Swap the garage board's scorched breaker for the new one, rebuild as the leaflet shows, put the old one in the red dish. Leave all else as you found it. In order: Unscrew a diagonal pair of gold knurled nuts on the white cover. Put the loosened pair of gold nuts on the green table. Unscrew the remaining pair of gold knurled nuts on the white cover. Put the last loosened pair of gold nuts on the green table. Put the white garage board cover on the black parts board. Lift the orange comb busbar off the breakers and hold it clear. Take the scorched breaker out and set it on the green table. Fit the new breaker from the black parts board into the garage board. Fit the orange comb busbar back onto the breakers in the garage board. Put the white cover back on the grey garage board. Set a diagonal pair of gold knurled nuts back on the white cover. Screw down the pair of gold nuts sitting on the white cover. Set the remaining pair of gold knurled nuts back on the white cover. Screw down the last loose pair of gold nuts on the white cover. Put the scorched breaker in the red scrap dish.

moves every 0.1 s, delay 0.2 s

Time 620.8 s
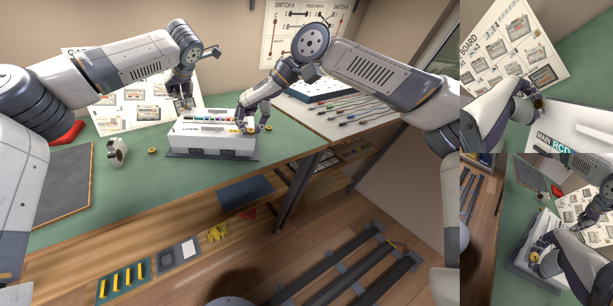C541 R514558346501600500404501527019t514530624i524563625m507564625r490540563l479539557e606529301 L459558388499600500542500409018t516469624i524436625m505437625r490460562l479460556e408526307 E498541

R500500500500553501500t502512496r500500497l500500498 L500500501500553500500t500486496r500499497l500499498
R501500501500552500500r500500497l500500498 L500500500500553500500
R501500501500553500500e471466501 L500500501500553500500
R500499500500554500500r499501497l500501498 L501500501500553500500r499499498l500499498
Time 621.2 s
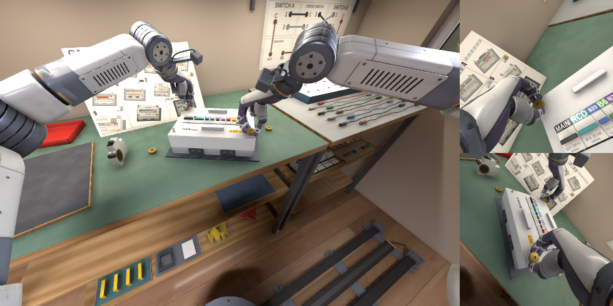C541 R514558346500600500448500585018t514530624i524563625m506563626r491540560l479539554e604517297 L459558388499600500469499405018t516469624i524437625m505437625r491460559l479460553e399534305 E498541

R500499500500553500500 L501500500500552500500e524508514
R501500501500545500500 L501500500500545500500
R501499500500536500500m500494497r500501499l500501499 L501500500501536500500t499485496m501506498r500498499
R501499500500530500500e472488504 L502500500500531500500
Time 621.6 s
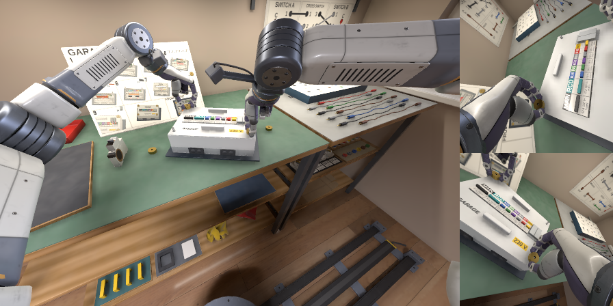C541 R514558346500600500519500598018t515530624i524563625m505562625r490541557l479540552e588505299 L459558388500600500413500450018t516470625i524437625m505437625r490459556l478459551e407538310 E498541

R501500500500528500500 L501500500500529501500
R501500500500522500500r500501499l500501499 L502500499500522501500
hold
hold
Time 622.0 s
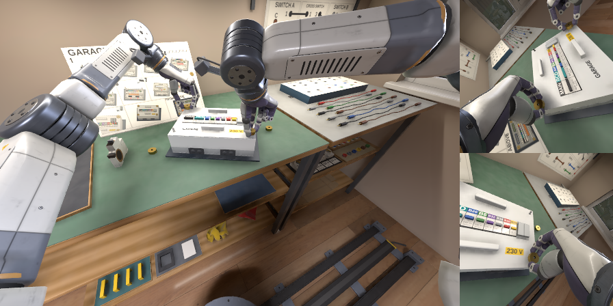C541 R514558346500600500558500581018t515529624i524562625m505562625r490541557l478541551e578502301 L459558388501600501400501491018t515470625i524437625m507437625r490457556l478458551e422535315 E498541

R501499500500500500500
hold
R501499500500499500500t500509498i499496499m500496499r500501500 Lt500489497i499504499m500504499
R501499500500496500500t500503500i500499500m500499500r500501500 L501500500499497501500t500497500i500501500m500501500
R501499500500491500500t500499500i500501500m500501500r500499500 L501499500499491501500t500501500i500499500m500499500
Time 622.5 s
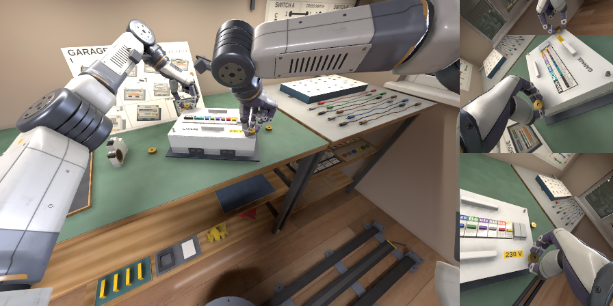C541 R514558346500600500563500578018t515529624i524562625m505562625r490542556l478542551e577502301 L459558388501600501400501496018t515470625i524437625m507437625r490457556l478458551e424535315 E498541

R501500500500480500500t500497500i500503500m500503500r500499500 L500500500500480501500t500503500i500496500m500497500
R500500500500470500500i500503500e528508494 L500500499500470501500t500503500i500495500m500495500e453508486
R500500500500463500500 L500500499500463501500m500496500
R500500499500457501500 L500500499500456500500t500502500i500499500
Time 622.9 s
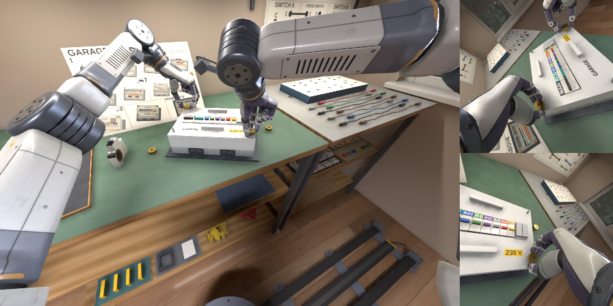C541 R514558346500600500546500589023t515526624i524565625m506564625r490542556l478542551e584504300 L459558388500600500403500477024t515474625i524435625m507435625r490457556l478458551e412538312 E498541

R500500499500452501500t500501500i500502500m500502500r500499502l500499501e542525492 L500500500500451500500t500501499r500500503l500501501
R501500500500449500500r500499504l501497503 L501500500500449499500t500500499r500501504l501502505
R501500500500448500500t500500501l500499504 L501500499500448499500r500502507l500501504
R501501500500449500500t500499500m501501500r500499506l500499503e525532499 L501500499500449500500t500499500i500499500l500501503e503478495
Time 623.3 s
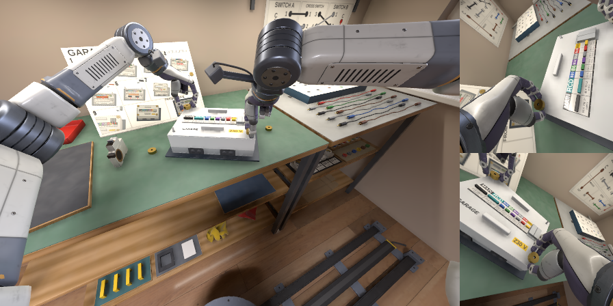C541 R513558346500600500484500599026t515526624i524567625m506566625r490541557l478541551e600513297 L458558388499600500436499424028t515475625i524433625m507432625r490457557l478459552e399535306 E498541

R500500501500448501500l501499506 L500500501500448500500r500499503l500500502
R500500501499447501500r500500504e506539513 L500499501500447500500r500500502
R500501501499446500500r500500503 L501500501500446500500r500500502l500500502
R500502501500446500500 L501500501500446500500
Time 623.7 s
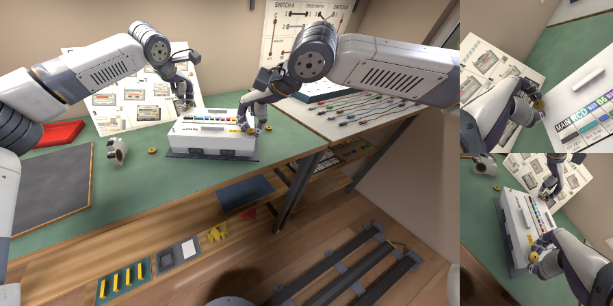C541 R514558346500600500422500562027t515525624i524568625m506568626r491540563l479539557e607527299 L458558388500600500504500400028t515475624i524432625m507432625r490458563l478460556e404527306 E498541

R499500500500445500500 L500500500500445500500r500500502l500500502e549489514
R500500500500446500500 L500500499500446500500r500501501
R500500500500447500500 L501500499500446500500r500501501l501500501
R500501500500463501500e471504517 L501501499499463500500l501500501
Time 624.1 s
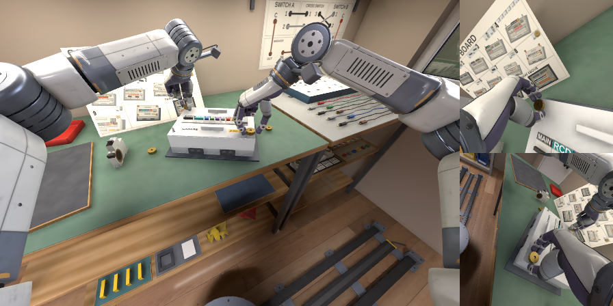C541 R514558346501600500400500490027t515525624i524568625m507568626r491540566l479539559e597537309 L458558388500600501572500431028t515474625i524432625m507432625r490459565l478460558e422523311 E498541

R499501501500483500500 L501501499499483500500
R500499500 L500500498499496500500
hold
R500500500
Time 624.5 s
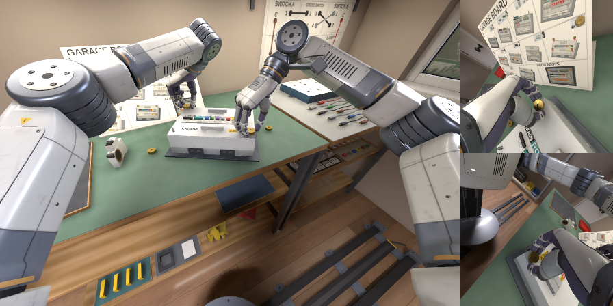C541 R513558346500600500414500449027t515525624i524568625m507568626r491540566l479539559e590538313 L458558388500600501595500468027t515474625i524432625m507432625r490460566l479460559e434524313 E498541

Rt500505500i499495500m500494500 Lt500494500i500504500m500505500
R500500500500501500500 L500501500500501500500
R500500500500502500500i500494500m500494500 L500500500500502500500i500504500m500505500
R500500500500503500500t500499500m500500499 L500500500500503500500t500500499m500501500
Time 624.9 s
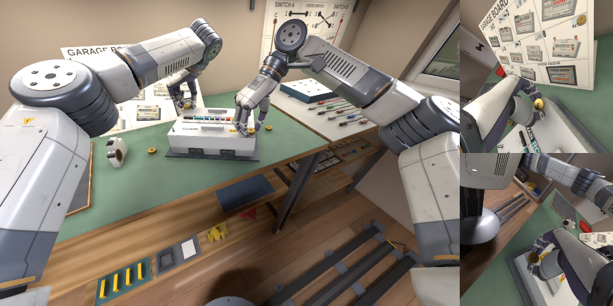C541 R513558346500600500414500450023t515527624i524565626m507565626r491540566l479539559e590538313 L459558388500600500594500467023t515472625i524434625m507434625r490460566l479460559e434524313 E498541

R500501500500506500500t501505499i500497499m500496498 L500500500500506500500t501494498m500503498
R501501500500513500500t501511497i499496498m499494497r500501498l500500498 L500500500500513500500t501488497i499504499m499505498r500500497l500500498e485495497
R501500500501524500500t501512497r500500497 L500500500500524500500t501484495i498506498m499507497
R501500500501541500500t501510498l501500497e531491480 L499500500500541500500t501485496r500500497l501500497
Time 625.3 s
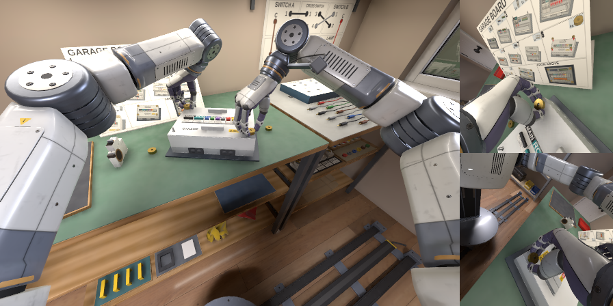C541 R513558346500600500410500456020t515528624i524563626m507564625r491540566l479539559e593538312 L459558388500600500592500461020t515471624i524435625m507436625r490460566l479460559e430523313 E498541

R500500500500554500500t502510498i499495499m500494498r499500497 L499500501500553500500r500500497
R500500500500557500500t502511497i499494498m500493498r500500497l501501497 L499500500500556500500t500486496r500500497l501499498
R500500500500556501500t502513496i498493498e519472476 L500500501500556499500r500500497l500500498e454512485
R500500500501554501500r500500497l500500498 L500500501500554499500t499486496r500500497l500500498
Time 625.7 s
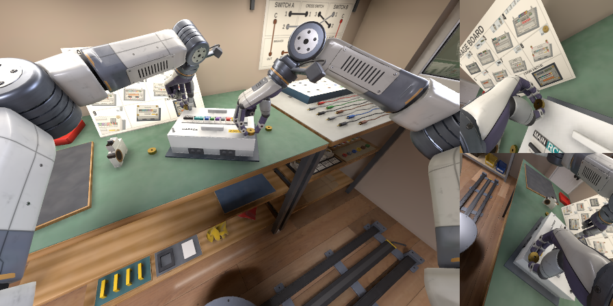C541 R514558346501600500401501515019t514530624i524563625m506563625r490540562l480539556e604533303 L459558388499600500554500416018t516469624i523436625m506437625r490460562l479460556e411525308 E498541

R500500500501553500500l500500498e498465486 L500500500500554499500
R500500500500552500500i499493498r499501497l500500498 L500500501500553500500r500499497l500499498
R500500500500553500500 L500500501500553500500
R500500501500554501500e469466503 L500500501500553500500
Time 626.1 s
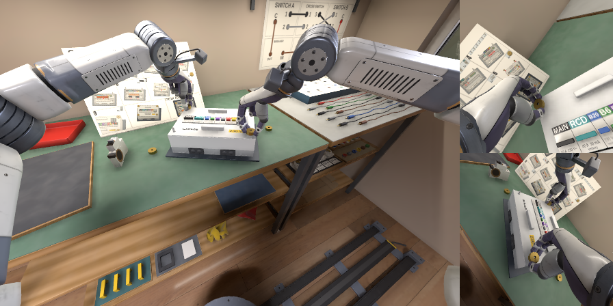C541 R514558346501600500438500579018t514530624i523563625m506563626r490540559l479540553e605520297 L459558388500600499480499402018t515469624i523436625m506437625r491460559l479460554e399531305 E498541

R500500501500553500500m500493497r500501499l500501499 L500500501500552499500r499499499l500499498
R501500500500550500500 L501500500500549499500
R501500500500541500500e462478505 L501500500501542500500
R501499500500533500500t503513496r500501499l500501499e467479500 L502500500501534500500t499487496r500499499
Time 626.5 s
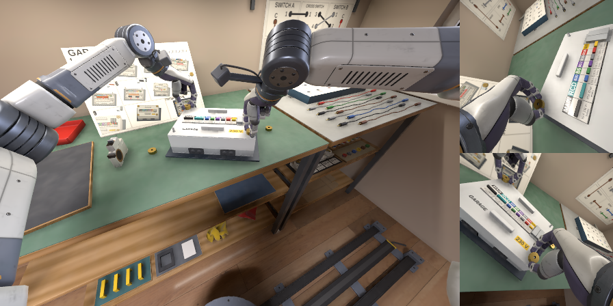C541 R514558346500600500500500600018t514530624i524563625m506563626r490541557l479540552e595510298 L458558388500600499425499434018t515469624i523436625m506437625r490459557l479459552e402537308 E498541

R501499500500530500500 L502500500500530501500
R500500500500527500500 L501500500500527501500
R500500500500517500500t501511497i499494498m500495498r500501499 L502500500500517501500
L502500499500507501500
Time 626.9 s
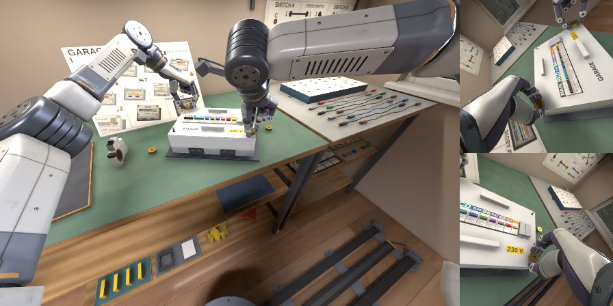C541 R514558346500600500550500586018t515530624i524563625m506563625r490542556l478541551e581501300 L459558388501600500402501481018t515469624i523436625m506437625r490458556l478458551e416537314 E498541

Lt498486496i500505499r500499500
hold
hold
R501499500500496500500t501506499i499497499m500497499 L501500500500497501500t500493498i500502499m500503499
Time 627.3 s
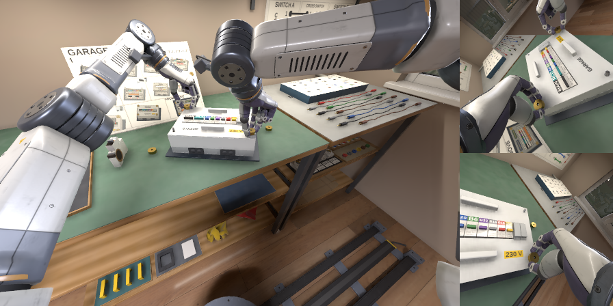C541 R514558346500600500563500578018t515529624i524563625m506563625r490543556l478542551e577501301 L459558388501600500400501497018t514470624i523437625m506437625r490458556l478458551e425535315 E498541

R501499500500491500500t499500500i500499500m500499500 L500500500500492501500t501500500i499500500m500501500r500501500
R501500500500481500500t500498500i500502500m500502500e517502496 L500500500500480501500t501502500i499497500m500498500e464506491
R500500500500471500500t500497500i500503500m500504500 L500500500500470501500t501502500i499496500m500497500
R500500500500464500500 L500500499500464500500i500497500
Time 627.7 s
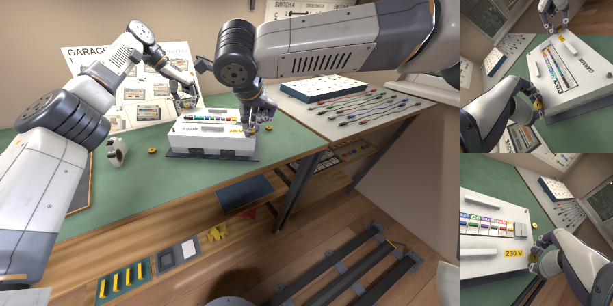C541 R514558346500600500556500583020t515528624i524563625m506563625r490543556l478541551e580501300 L459558388500600500401500489020t514472624i523436625m506437625r490458556l478458551e417536314 E498541

R500500500500458501500 L500500500500458500500i500499500
R501500500500452501500i500501500m500502500r500498502l500499502e542524492 L500500500500452500500t500501500m500499500r500501502l500501501e468492482
R501500500500449500500i500501500r500499504l500499503 L500499500500449500500m500498500r500503503l501503503
R500500499500448500500i500501500r500498507l501498506 L501499499501448499500i501499500r500501506l500502505
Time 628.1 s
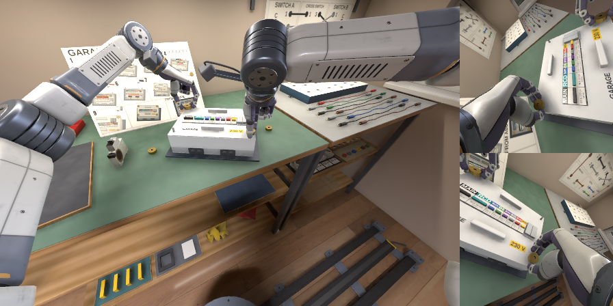C541 R513558346500600500504500600026t515526624i524566625m506567625r490543556l478541551e595509297 L458558388499600500421499438025t515473624i523433625m506434625r490458556l478458551e401536307 E498541

R500501500500448500500i500501500l500500504 L501500500501448499500m501499500
R501501501500449501500l500500502 L501501501500448500500r500500503l500500502e514476500
R501500501500449501500r500500502l500500502e508538511 L501500501500448500500r500500502l501500502
R501500501500448500500r500500502 L501499500500448500500r500500502
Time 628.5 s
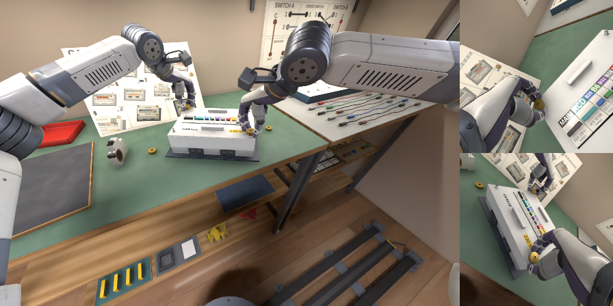C541 R513558346501600500443501582027t515526624i524567625m506568625r490540562l478540556e605519297 L458558388500600500474500403026t514474624i524433625m506432625r490460562l478461555e399531304 E498541

R500501501500447500500 L500500500500447500500r500499503
R499501501500447500500r500500502l500500502 L499500501500446500500r500500502l500500502
R499500500500446500500 L500500500500445500500r500500502e555494515
R500500500500445500500 L501500500499445500500t501500500l500500502
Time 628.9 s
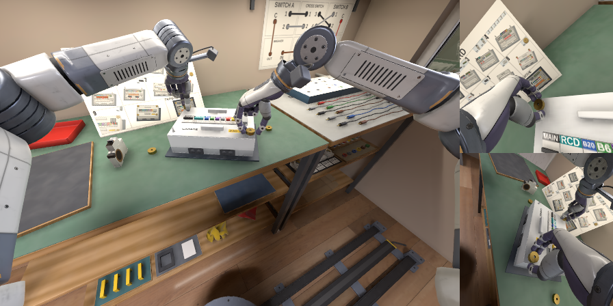C541 R514558346500600500403500523027t515525624i524567625m506568625r490540564l478540558e604532303 L458558388500600500546500411027t514474624i524432625m507432625r490460564l479461557e411523308 E498541

R500500500500458500500l501499501e468504519 L501500499499459500500t501500500
R500501500500479500500 L501501499499480500500
hold
L500500498500499500500
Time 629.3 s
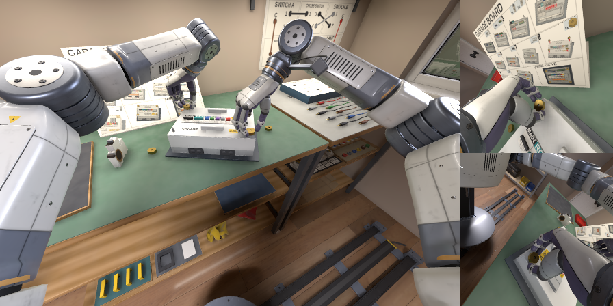C541 R513558346499600500411499454027t515525624i524567625m506568625r490540566l478539559e591538312 L458558388500600500593500463027t515474624i524432625m507432625r490460566l479461559e432523313 E498541

hold
R499500501
Rt500505500i500496500m500495500 Lt500495500i500503500m500505500
L500500500500501500500
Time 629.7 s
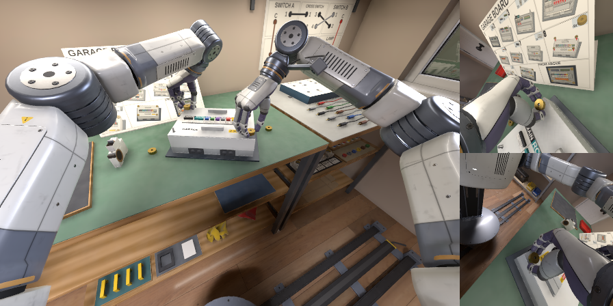C541 R514558346500600500414500450027t515525624i524567625m506568625r490540566l479539560e591538313 L458558388500600500595501467027t515474624i524432625m507432625r490460566l479461559e434523313 E498541

R500500500500502500500i500496500m500495500 L501500500500502500500t500495500i500503500
R500500500500503500500t500499500i500496500 L500500500500503500500t500501500i500503501m499500500
R500500500500505500500t500501500i499500500m500499500 L500500500500505500500i500504501
R501500500500511500500t500507498i499498499m500497498l500500499 L500500500500511500500t500495499i499500500m500502500
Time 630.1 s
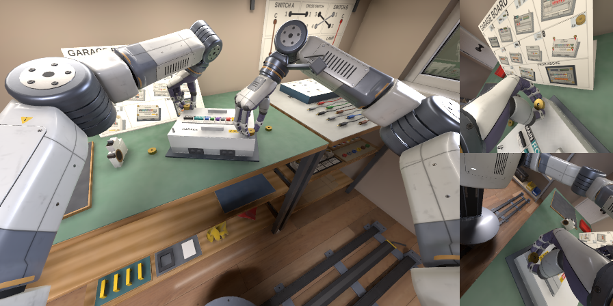C541 R513558346500600500413500450021t515528625i524564625m506564626r490540566l479539560e591538313 L459558388500600500594501466022t515472625i524435625m507436625r490460566l479461559e434523313 E498541

R501500500500521500500t501513497i499496499m500495498r500500497l500500497 L500500500500521500500t501489497i499502498m500504498r500500498l500500498
R501500500500538500500t502516495i499494498m500493497l501500497e528492482 L500500500499537500500r500500497l501500497e459496489
R500500500500552500500t502514496i499493498 L499500500499551500500t500490497i500503498m500504498
R500500500500555500500m500492497r500500497l501501497 L499499500500555499500t500489497i500504499m500505498r500500497l501499497
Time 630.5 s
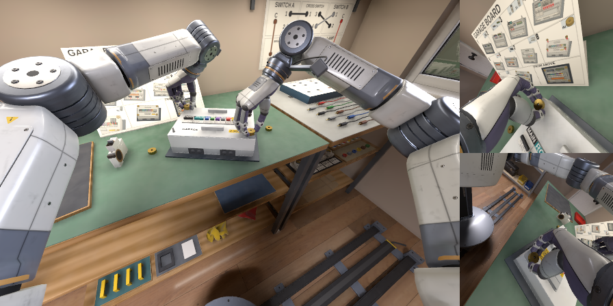C541 R513558346500600500404500472019t514530624i524563625m506564625r490540564l479539558e598536308 L459558388499600500584501445019t516470624i523436625m506437625r490460565l479461559e423522311 E498541

R500500500500554500500e521476477 L499499501500555499500t499488497i499505499m500506498r500500497e453511485
R500499500501553500500t503513497r500500497 L500499501500553499500t499486496i499506499m500507498l500500498
R500499500501552500500r499500497l500500498 L500499500500552499500i499505499r500500497l500500498
R500500500500553501500 L500500500500553499500l500500498
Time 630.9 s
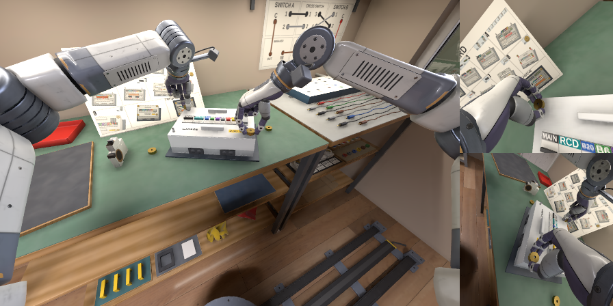C541 R514558346501600500412501547018t514530624i524563625m507563625r491540561l479540555e607527299 L459558388499600499523499403018t516470624i524436625m506437625r491460561l479460555e404526306 E498541

R500500500500553501500r500501497l500500498e481467498 L500500500501553499500r499500497l500499498e488520499
R500500500500553500500 L500499500501553500500
R500500500500553500500 L500499500500552500500
R500500500500552500500r499501499l500501499e458470508 L501500501500552500500r500499499l500499499
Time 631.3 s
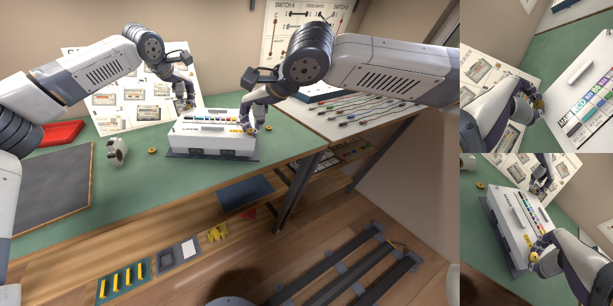C541 R514558346500600500458500591018t515530624i524563625m507563625r490540558l479540553e603518297 L459558388500600499458499409018t515470624i524436625m506437625r490460559l479460553e399532304 E498541

R500500500501545500500 L501500500500545500500
R500500500500536500500 L501500500501536500500
R500500500500530500500t502514496r500502499l500501499 L501500500500530500500m500507497r500499499l500500499
R500500500500528500500 L501500500500529501500
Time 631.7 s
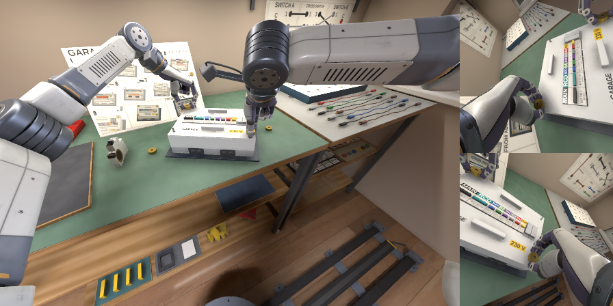C541 R514558346500600501533499594018t515530624i524563625m507563625r490541557l479541552e585506301 L459559388500600500407500463018t516469624i524436625m506437625r490459557l478458552e411538312 E498541

R500500500500520500500 L501499500500521501500
R501500500500509500500 L501499499500510501500r500498499
hold
hold
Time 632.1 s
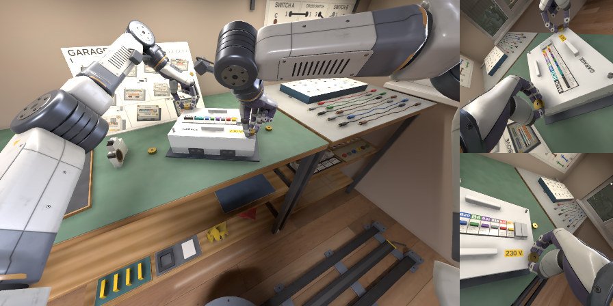C541 R514558346500600500561500579018t515530624i524563625m507563625r490543556l478542551e578504302 L458559388500600500400501495018t516470624i524436625m506437625r490458556l478459551e423535315 E498541

R500499500500497500500t502513496m499494498e501498497 L501499500500496501500t499488497i500504499
R500499500500492500500t501506498i500497499m500497499e506499496 L501499500500491501500t500495499i500502500m500503499
R500500500500481500500t500499500i500501500m500501500 L500499500500481500500t500501500i500499500m500499500e464506491
R500500500500470500500t500497500i500503500m501503500 L500500500500471500500t500502500i500497500m500497500
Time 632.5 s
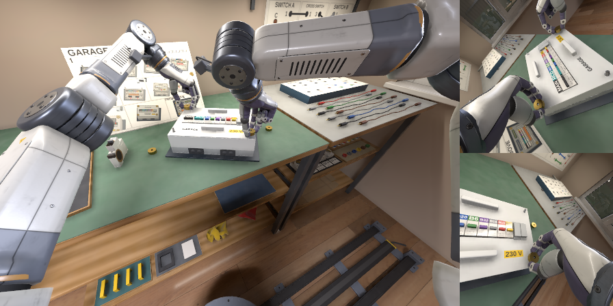C541 R513558346500600500560500580018t515530624i524563625m506563625r490543556l478542551e578503302 L458558388500600500400500493018t515470624i524437625m506437625r490457556l478459551e422535315 E498541

R500500500500464500500t500497500i500504500m500504500 L500500499500464500500t501502500i500496500m500497500
R500500500500458500500e538518493 L500500500500458500500m500498500
R500500500499452500500i500501500m500502500 L500500500500452500500i499500500
R501500500500449500500r500499502l500499501 L501500499501448499500t500501500i499500500m500498500r500500503l500501503
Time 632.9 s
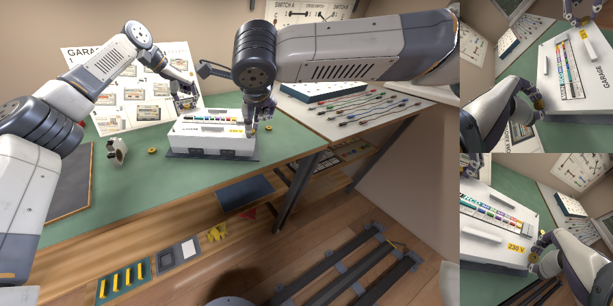C541 R513558346500600500522500598025t515526624i524566625m507566625r490543556l478542551e591508300 L459558388499600500412499453024t515473625i524433625m506434625r490457556l478459551e404537309 E498541

R501500500500449501500i500501500m500501500r500498506l501498505e534531493 L501500499501448499500r500502506e489479488
R501500500500449501500i500501500r500498504l500498504 L501500500500449499500i500499500r500501504l501502506
R501500500500448501500r500497504 L500499501500448500500r500502505l501501504
R500501500500448500500r500499505l501498503 L501500501500448500500r500501505
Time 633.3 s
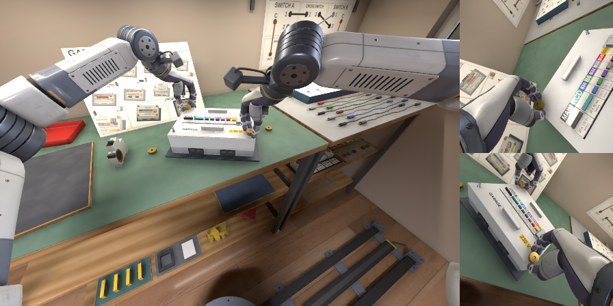C541 R513558346501600500452500588027t515526624i524567625m507568625r490541559l478540554e605521297 L458558388500600500465500406026t516474625i523433625m506432625r490458560l478460553e399529304 E498541

R500501501500448500500l501499503 L501500501500448500500r500502503l500500502e533482510
R500500501500447500500 L500500500500447500500r500500502
R500500501500446500500l500500501e479520522 L500499500500446500500r500500502l500500502
R500501501500446500500r500500501l500500501 L501500500499446500500
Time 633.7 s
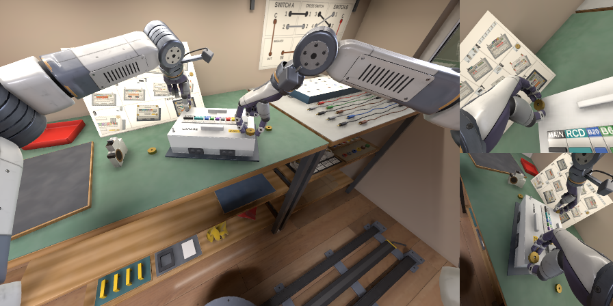C541 R513558346501600500409500541027t515526624i524568625m507568625r490540564l479538557e606530300 L458558388500600500528500404027t516474625i523432625m506432625r490460564l479461557e407524306 E498541

R499501500500446500500e463509525 L501500500499446500500e561499514
R499500500500459500500l500501501 L501501499499458500500
R500499500500480500500 L501500498500479500500
hold
